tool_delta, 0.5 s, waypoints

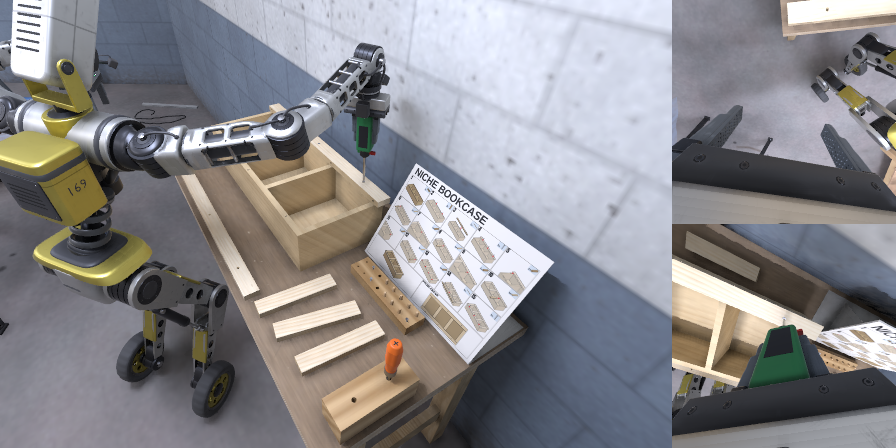R 85 502 927, 2 100 0, 93 -2 -36, 42. L -776 537 1182, 1 100 0, 22 0 -98, 110. Base. Camera 810, 0 66 75, 100 -1 0

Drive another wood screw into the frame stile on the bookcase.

R500502519502499502490 L503500500500500500500 B500500500
